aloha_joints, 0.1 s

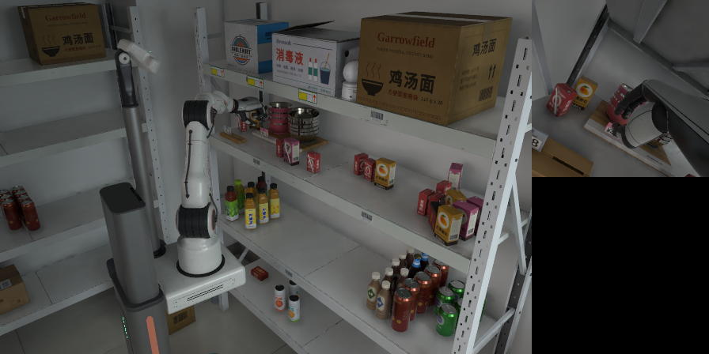R joints -55 22 82 122 -47 -78, 619 557 92, 46 16 -87, 86 14 48, 22, tips 24 57 173, 32 99 179, 7 101 178, -14 57 94, -31 55 84. Torso joints 590. Camera -386 -1224 768, 46 78 -43, 85 -52 -3
[-0.967, 0.392, 1.440, 2.124, -0.824, -1.359, 0.16, 0.024, 0.057, 0.173, 0.032, 0.099, 0.179, 0.007, 0.101, 0.178, -0.014, 0.057, 0.094, -0.031, 0.055, 0.084, 0.590]

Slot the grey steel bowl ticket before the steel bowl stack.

[-1.047, 0.432, 1.321, 2.249, -0.971, -1.479, 0.25, 0.021, 0.041, 0.176, 0.033, 0.095, 0.178, 0.009, 0.098, 0.178, -0.014, 0.058, 0.094, -0.030, 0.056, 0.084, 0.590]
